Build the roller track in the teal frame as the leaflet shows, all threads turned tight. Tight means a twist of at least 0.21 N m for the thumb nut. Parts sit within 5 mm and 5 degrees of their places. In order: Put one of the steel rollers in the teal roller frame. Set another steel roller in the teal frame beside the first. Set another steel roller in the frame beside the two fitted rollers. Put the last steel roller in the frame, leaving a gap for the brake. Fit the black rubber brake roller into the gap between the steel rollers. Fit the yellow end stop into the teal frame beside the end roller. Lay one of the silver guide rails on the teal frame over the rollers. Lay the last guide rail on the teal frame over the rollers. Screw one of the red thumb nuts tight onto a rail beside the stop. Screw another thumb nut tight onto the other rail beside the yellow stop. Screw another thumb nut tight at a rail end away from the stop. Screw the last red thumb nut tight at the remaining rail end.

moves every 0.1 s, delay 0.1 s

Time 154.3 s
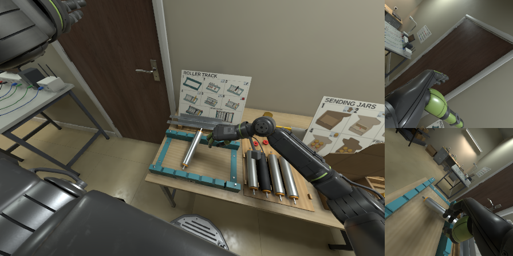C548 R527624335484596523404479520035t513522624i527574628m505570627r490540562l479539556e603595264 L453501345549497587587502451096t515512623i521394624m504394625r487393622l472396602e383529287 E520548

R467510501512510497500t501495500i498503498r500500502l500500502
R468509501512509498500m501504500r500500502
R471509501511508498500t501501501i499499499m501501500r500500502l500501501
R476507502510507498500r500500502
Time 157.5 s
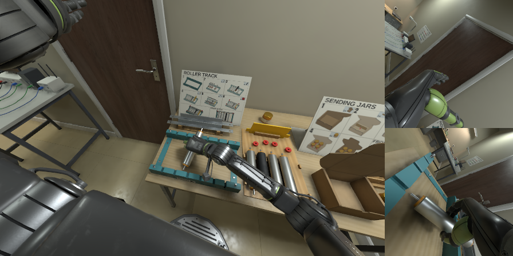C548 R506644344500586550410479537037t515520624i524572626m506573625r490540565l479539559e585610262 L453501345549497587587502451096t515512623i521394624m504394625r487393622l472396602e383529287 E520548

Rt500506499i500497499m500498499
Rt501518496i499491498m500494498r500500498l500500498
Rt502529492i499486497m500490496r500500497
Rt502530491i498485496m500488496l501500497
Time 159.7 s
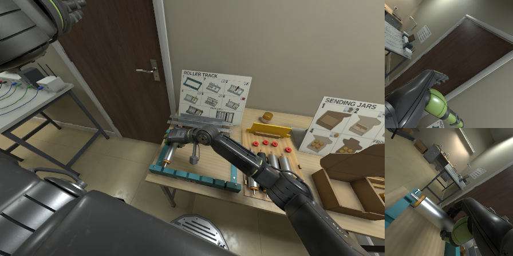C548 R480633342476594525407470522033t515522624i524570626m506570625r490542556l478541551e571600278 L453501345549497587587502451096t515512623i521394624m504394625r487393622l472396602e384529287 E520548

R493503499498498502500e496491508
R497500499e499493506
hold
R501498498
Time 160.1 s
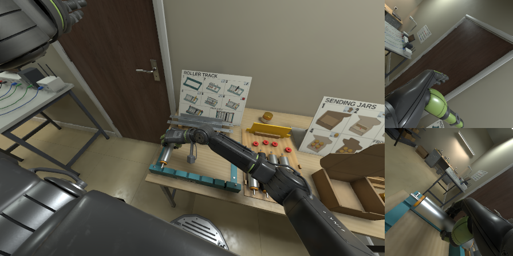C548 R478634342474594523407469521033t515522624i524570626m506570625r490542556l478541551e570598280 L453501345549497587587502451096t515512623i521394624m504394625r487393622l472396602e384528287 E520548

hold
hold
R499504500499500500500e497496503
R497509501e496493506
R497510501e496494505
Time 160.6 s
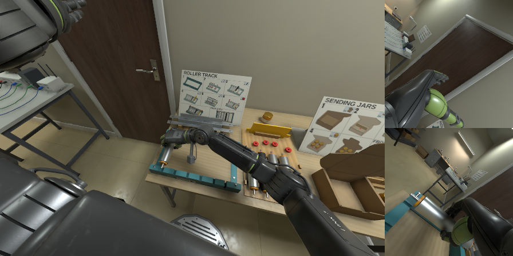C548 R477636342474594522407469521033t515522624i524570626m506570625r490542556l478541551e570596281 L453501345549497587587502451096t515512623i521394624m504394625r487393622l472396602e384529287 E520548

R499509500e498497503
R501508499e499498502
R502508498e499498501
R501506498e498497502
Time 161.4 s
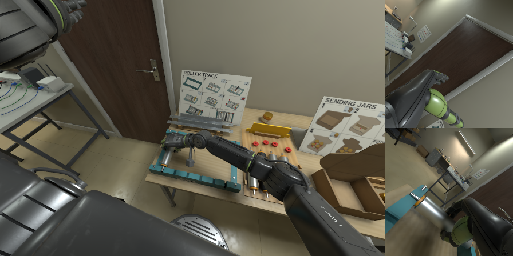C548 R477644343474594522407469522033t515522624i524570626m506571625r490543556l478541551e569595282 L453501345549497587587502451096t515512623i521394624m504394625r487393622l472396602e384529287 E520548

R501500498e499499501
Re498500501
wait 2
R501499499t501515497i499492498m500493498
Rt500501500i500499500m500499500
Rt500498500i500502500m500502500
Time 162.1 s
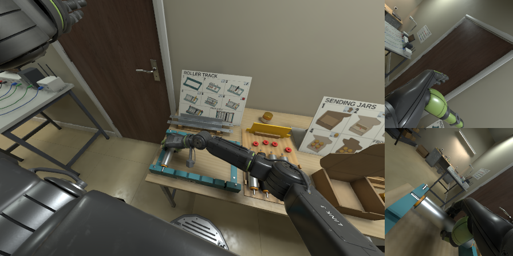C548 R477644343474594522407469522034t515522624i524571626m506571625r490543556l478541551e569594282 L453501345549497587587502451096t515512623i521394624m504394625r487393622l472396602e384529287 E520548

Rt500496500i500504500m500504500
Rt500494500i500508500m500507500r500499502l500499501
Rm500506500r500500504l501497503
Rt500498500i500503500m500503500r500499504l500498505
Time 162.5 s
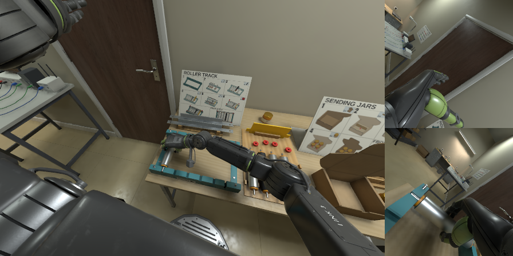C548 R477644343474594522407469522045t515516624i524577626m506577626r490542557l478541551e569594283 L453501345549497587587502451096t515512623i521394624m504394625r487393622l472396602e384529287 E520548

Rr500497504
R501495498r500498504l500500502
R503489496r500499505l501500502
R505482495
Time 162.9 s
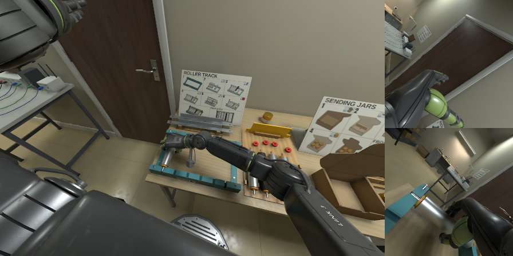C548 R477643342474594522407469522048t515515624i524578626m506578626r490540563l478539556e571594283 L453501345549497587587502451096t515512623i521394624m504394625r487393622l472396602e384529287 E520548

R505476495l500500502
R511473495l500500502
R522474492500501499500e525483502
R534479489501501497500l500500502
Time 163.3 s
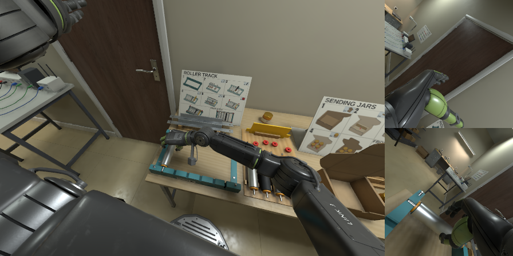C548 R481634341474594522407469522048t515515624i524578626m506578626r490540566l479539558e579588284 L453501345549497587587502451096t515512623i521394624m504394625r487393622l472396602e384529287 E520548

R544487486502501496500
R550493485502501495500
R552495485502502495500
R551495485502502495500
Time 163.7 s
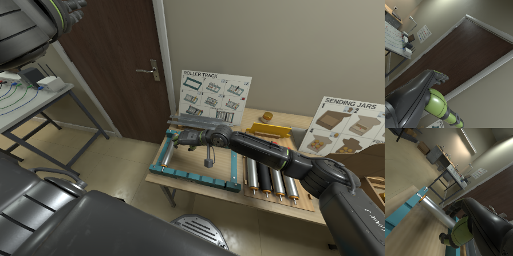C548 R500628335481595526406475523048t515515624i524578626m506578626r490540566l478539560e597584277 L453501345549497587587502451096t515512623i521394624m504394625r487393622l472396602e383529287 E520548

R551495485502501495500
R551494485502501495500
R551495485502502495500e535486471
R552497485502502496500e533484469
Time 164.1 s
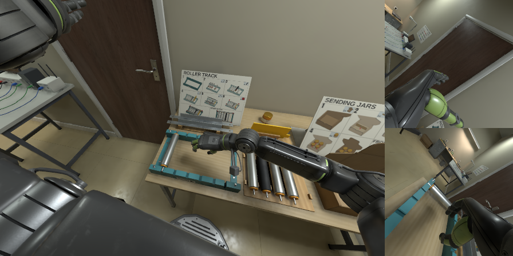C548 R522626329488595529405481525048t515515624i524578626m506578626r490540566l478539560e613579264 L453501345549497587587502451096t515512623i521394624m504394625r487393622l472396602e383529287 E520548

R552498485501501497500
R552499486501500497500
R551501486500500498500
R552502486
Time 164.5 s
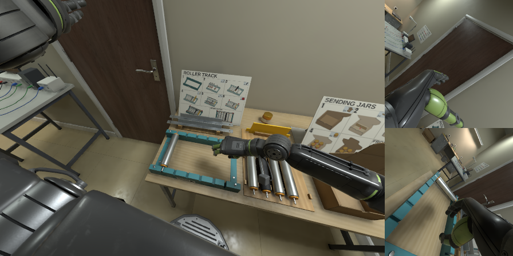C548 R544626322493595532405485526048t515515624i524578626m506578626r490540566l478539560e624574249 L453501345549497587587502451096t515512623i521394624m504394625r487393622l472396602e383529287 E520548

R552504486499500500500
R552506486498500500500
R552507486497500501500
R553508487497499502500
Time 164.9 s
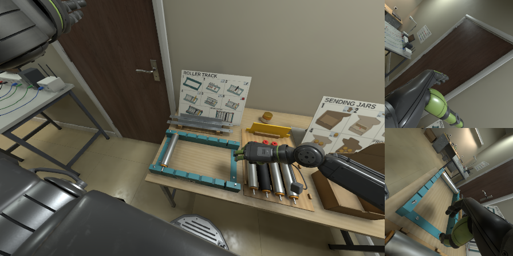C548 R566628316493595530405485526048t515515624i524578626m506578626r490540566l478539560e630572233 L453501346549497587587502451096t515512623i521394624m504394625r487393622l472396602e383529287 E520548

R552509486498499502500
R551509486497499502500e504496480
R551509486497499502500e503495485
R551508487497498503500
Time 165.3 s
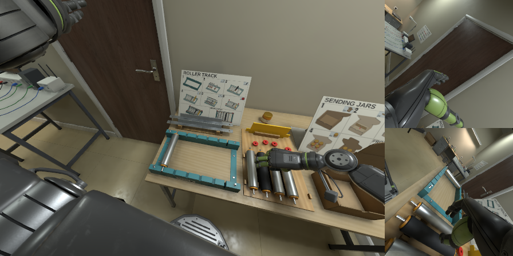C548 R588632310488596526405482525048t515515624i524578626m506578626r490540566l478539560e631571224 L453501346549497587587502451096t515512623i521394624m504394625r487393622l472396602e383529287 E520548

R549509487497498503500
R544508488497499502500
R538507490498500501500
R529505492498500501500
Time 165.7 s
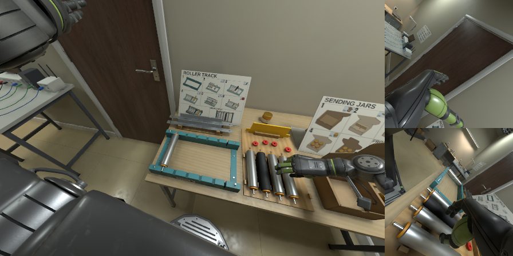C548 R608635304484596522405478524048t515515624i524578626m506578626r490540566l478539560e631572222 L453501346549497587587502451096t515512623i521394624m504394625r487393622l472396602e383529287 E520548

R521503494
R513501496499499500500
R506500498
hold
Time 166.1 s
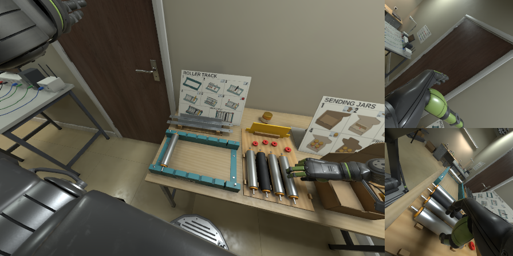C548 R616637302482596521406477524048t515515624i524578626m506578626r490540566l478539560e631573223 L453501346549497587587502451096t515512623i521394624m504394625r487393622l472396602e383529287 E520548

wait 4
R499499499
hold
R499499499
hold
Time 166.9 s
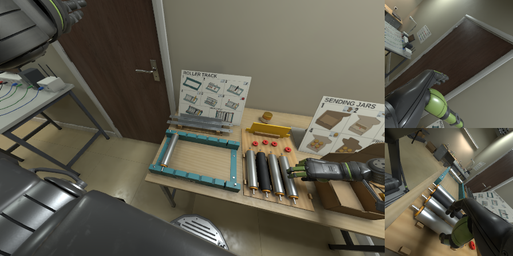C548 R616637302482596521406478524048t515515624i524578626m506578626r490540566l478539560e631573223 L453501346549497587587502451096t515512623i521394624m504394625r487393622l472396602e383529287 E520548

hold
R501506506
R502513512500499500500
R500516511e495508518
R499515506
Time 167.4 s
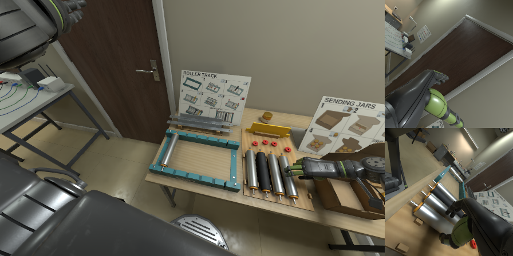C548 R617642306482596520405477523048t515515624i524578626m506578626r490540566l478539560e629576228 L453501346549497587587502451096t515512623i521394624m504394625r487393622l472396602e383529287 E520548

R497513503
R497512501
R498506500
hold
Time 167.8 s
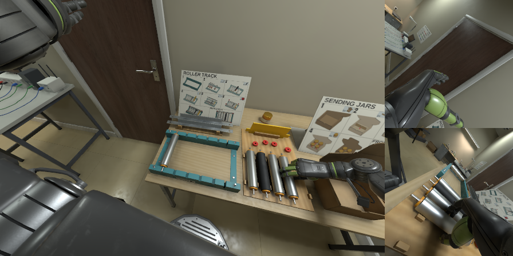C548 R616647307482596520405477523048t515515624i524578626m506578626r490540566l478539560e628578230 L453501345549497587587502451096t515512623i521394624m504394625r487393622l472396602e383529287 E520548

hold
Rm501500500
Rt500505500i500494500m501495500
R500500500
R500501500t500505500i500497500m500495500
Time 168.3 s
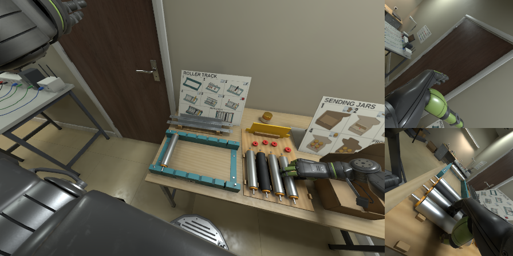C548 R616647307482596520405477523041t515519624i524575626m507575626r490540566l478539560e628578230 L453501346549497587587502451096t515512623i521394624m504394625r487393622l472396602e383529287 E520548

Rt500504500i500500499m499500500
Rt500504500m500501500
Rt500504500
Rt500504500
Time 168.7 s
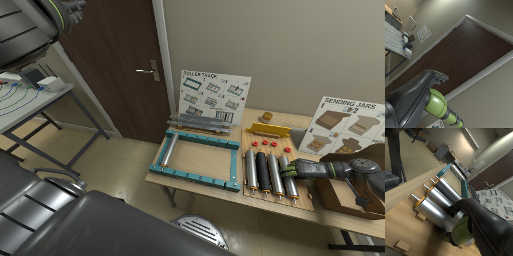C548 R616647307482596520405477523038t515523625i524576625m506576626r490540566l478539560e628579231 L453501346549497587587502451096t515512623i521394624m504394625r487393622l472396602e383529287 E520548

Rt500505499i499497500m500496499l501500499
Rt501515496i499491499m499490497r500500498l501500498
Rt502526491i499486497m499485495r500500497l501500497
Rt503528490i499485497m499485495
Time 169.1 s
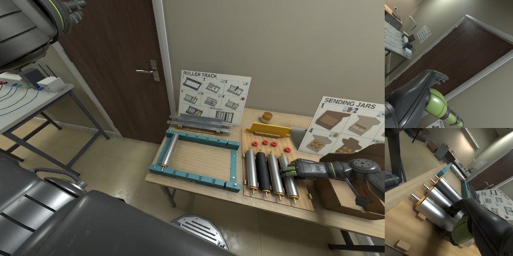C548 R616647307482596520405477523034t515525624i524574625m506574625r490540564l479539558e628579231 L453501346549497587587502451096t515512623i521394624m504394625r487393622l472396602e383529287 E520548

Rt503528490i499485497m500484495r500500497l501500497
Rr500500497
Rl500500498
Rr500500497l500500498
R499494499
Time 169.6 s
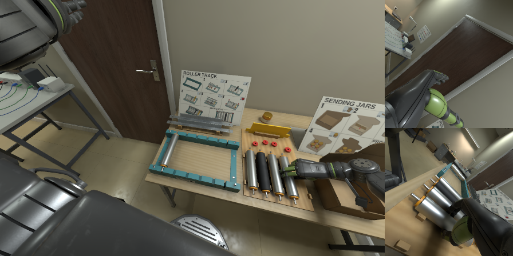C548 R616647307482596520405477523034t515525624i524574625m507574625r491540560l479539555e628579231 L453501346549497587587502451096t515512623i521394624m504394625r487393622l472396602e383529287 E520548

R499487498r500501497l500501498
R498478497
R495470493
R485467495r499501499l500501499
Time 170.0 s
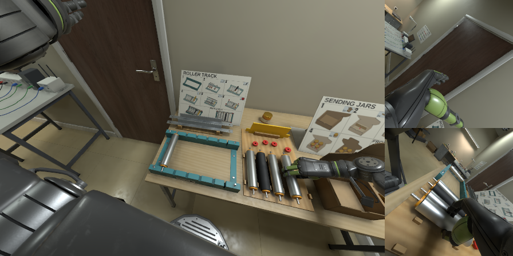C548 R615640306482596520405478523034t515525624i524573625m507574625r491541557l479540553e630575226 L453501345549497587587502451096t515512623i521394624m504394625r487393622l472396602e382529287 E520548

R470467502501500501500
R457470509e503490499
R452472512500500501500r500501499l500501499e502491505
R450475513500500501500e500495510
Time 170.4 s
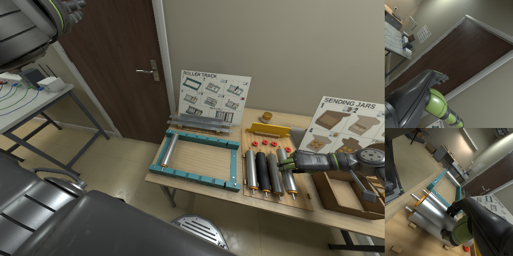C548 R599627309482596521405477523034t516525624i524573625m507573625r490542557l478541552e631570225 L453501346549497587587502451096t515512623i521394624m504394625r487393622l472396602e383529287 E520548

R449478512501500502500e498500514
R448482512501500502500e497501517
R447487513e495503523
R446492513501500502500e493504526
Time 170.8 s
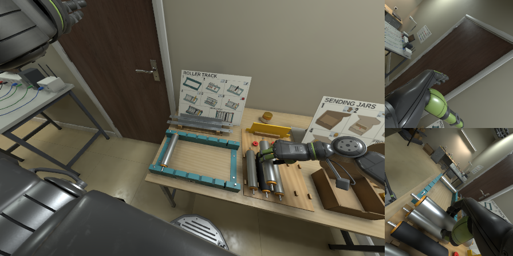C548 R577621315480596521406475523034t516525624i524573625m507573625r490542556l478542551e630571233 L453501346549497587587502451096t515512623i521394624m504394625r487393622l472396602e383529287 E520548

R446496513e491505529
R446500513e488507532
R446503513501500501500e485508534
R446504513501500502500e483507534
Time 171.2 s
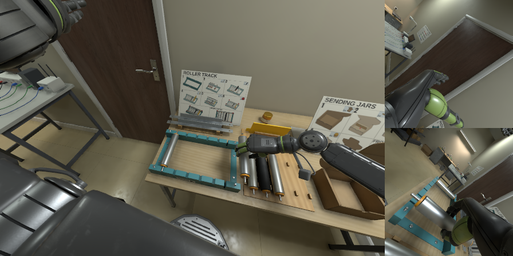C548 R554621322479595521406474523034t516525624i524573625m507573625r490542556l478542551e625573246 L453501346549497587587502451096t515512623i521394624m504394625r487393622l472396602e383529287 E520548

R447506512e480507535
R448507513501500502500e477507536
R448507513
R448507512
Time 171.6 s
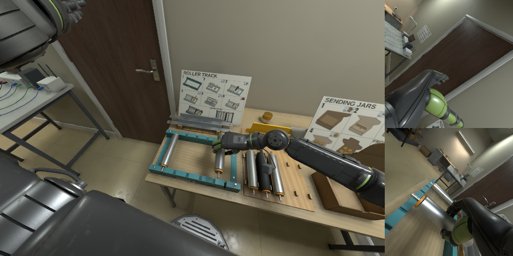C548 R531625328476595521407472523034t516525624i524573625m507573625r490542556l478542551e616576262 L453501345549497587587502451096t515512623i521394624m504394625r487393622l472396602e383529287 E520548

R447506512501500501500
R448506512501500502500e465505532
R450507512e464504529
R455506512501500501500e464505525
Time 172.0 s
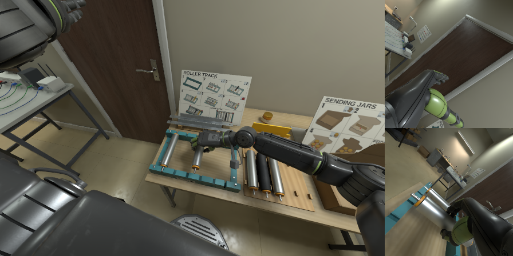C548 R508629335475594522407470523034t516525624i524573625m507573625r490542556l478542551e601579276 L453501345549497587587502451096t515512623i521394624m504394625r487393622l472396602e383529287 E520548

R461505509e467506520
R470503507501501501500e474504514
R479502504e481503509
R488500502501500501500e487502506
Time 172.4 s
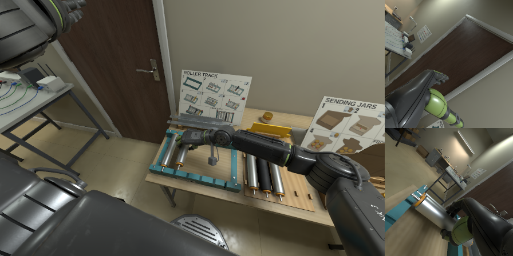C548 R494632339475594522408470523034t516525624i524573625m507573625r490542556l478542551e590580282 L453501345549497587587502451096t515512623i521394624m504394625r487393622l472396602e384529287 E520548

R495499501
R499498500
hold
hold
hold
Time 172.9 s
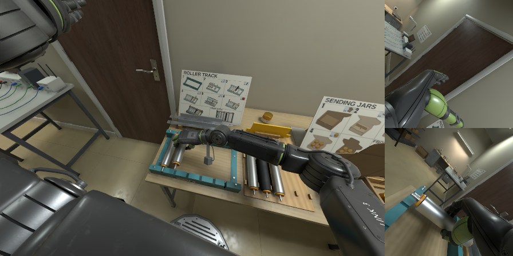C548 R493632339474594522408469523034t516525624i524573625m507573625r490542556l478542551e588581283 L453501345549497587587502451096t515512623i521394624m504394625r487393622l472396602e383529287 E520548

hold
R501498498
R502498497
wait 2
Rm499486496r500501500
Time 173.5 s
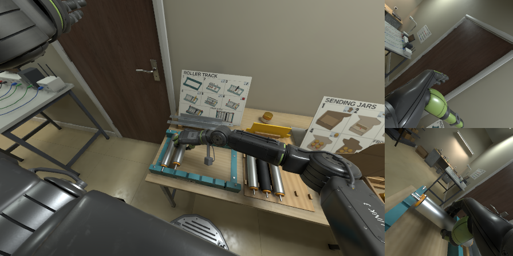C548 R493632339474594522408469523034t516525624i524573625m507573625r490542556l478542551e589581283 L453501345549497587587502451096t515512623i521394624m504394625r487393622l472396602e383529287 E520548

hold
R499501499
R497508499
R496512498501501500500
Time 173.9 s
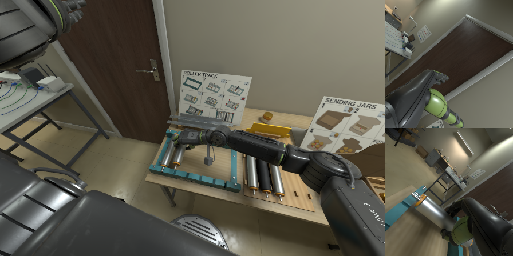C548 R493633339474594522408469523034t516525624i524573625m507573625r490543556l478542551e588582283 L453501345549497587587502451096t515512623i521394624m504394625r487393622l472396602e383529287 E520548

R497512498
R499510498
R501510498
R501508499
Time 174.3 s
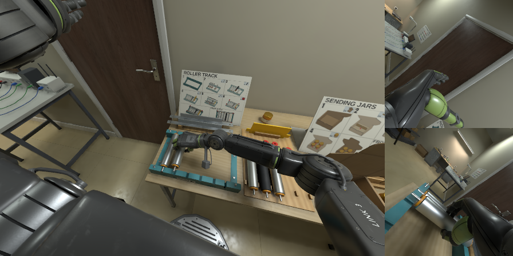C548 R491639339474594523408469523034t516525624i524573625m507573625r490543556l478542551e586585282 L453501345549497587587502451096t515512623i521394624m504394625r487393622l472396602e383529287 E520548

R501507499
R500506499
R500505499
R500502499
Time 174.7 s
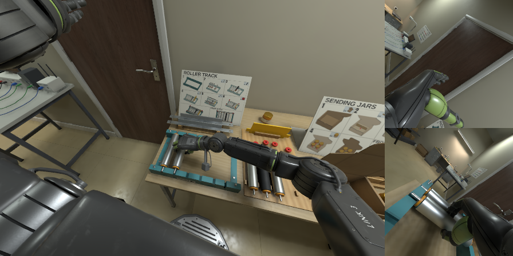C548 R491643339474594523408469523034t516525624i524573625m507574625r490543556l478542551e585588281 L453501345549497587587502451096t515512623i521394624m504394625r487393622l472396602e383529287 E520548

R501500498
R501499498
hold
hold
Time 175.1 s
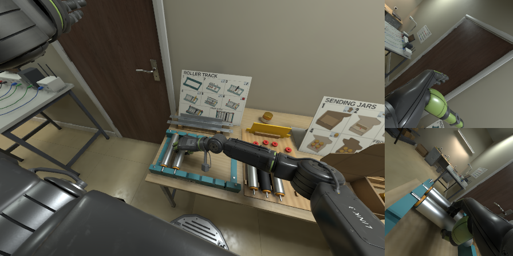C548 R492644339474594523408469523034t516525624i524573625m507573625r490543556l478542551e585588281 L453501345549497587587502451096t515512623i521394624m504394625r487393622l472396602e383529287 E520548

hold
R500499499t501515496i499492498m499493498
Rt501500500i500499500m500499500
Rt500498500i500502500m500502500
Rt500497500i500505500m500504500
Rt500493500i500507500m500507500r500499502l500499501
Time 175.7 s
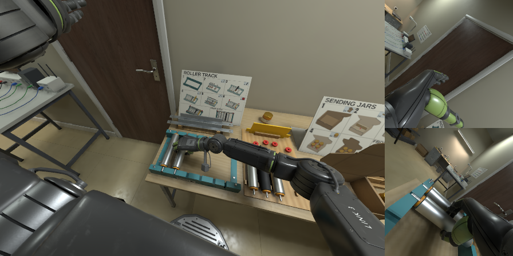C548 R491644339474594523408469523039t516521624i524576625m506576625r490543556l478542551e585588281 L453501345549497587587502451096t515512623i521394624m504394625r487393622l472396602e383529287 E520548

Rt500492500i500504500m500504500r500500504l500499503
Rt500495500i499500500m500501500r500499504l500499503
Rm500498500r500497504l501499506
R502495498t500501500r500497504
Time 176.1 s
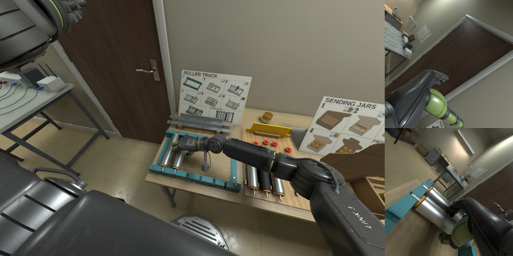C548 R491644339474594523408469523049t515515624i524579625m506579625r490541561l478540555e585588281 L453501345549497587587502451096t515512623i521394624m504394625r487393622l472396602e383529287 E520548

R504489496i500499500r500498504l501499504
R505482495r500500502l500499502
R505477495r500500502e509483504
R509474494500500499500l500500501
